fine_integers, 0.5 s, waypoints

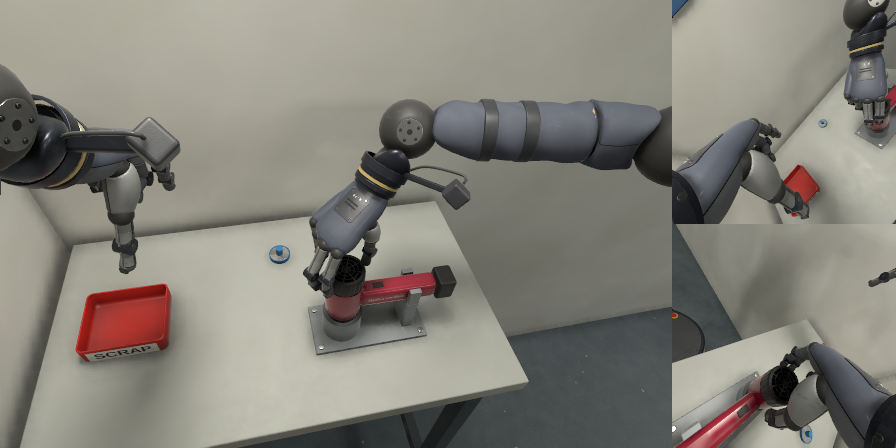R 543 -66 153, 0 -1 -100, -11 99 -1, 64, tips 15 7 124, 23 87 126, 7 86 125, -10 41 62, -22 39 55. L 619 149 316, 0 0 -100, -78 63 0, 72, tips 15 12 123, 15 -105 124, 6 -43 74, -10 -40 66, -21 -39 60. Base. Camera 248 171 658, 55 -40 -73, -56 -83 4
54263,-6608,15253,-1718,31366,-143,6438,1537,691,12445,2337,8700,12561,653,8559,12549,-1032,4145,6152,-2161,3905,5529,61936,14892,31630,13596,-28321,45,7165,1512,1230,12299,1503,-10543,12366,585,-4326,7442,-970,-4041,6620,-2136,-3882,5996,0,0,0

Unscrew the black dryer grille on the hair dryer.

54192,-6480,15376,9903,29811,-85,6323,1542,773,12449,2326,8671,12562,651,8582,12551,-1026,4088,6575,-2159,3942,5869,61943,14987,31643,13608,-28338,67,7183,1509,1201,12308,1489,-10569,12415,583,-4324,7430,-1033,-4042,6565,-2061,-3859,6043,2,0,-1
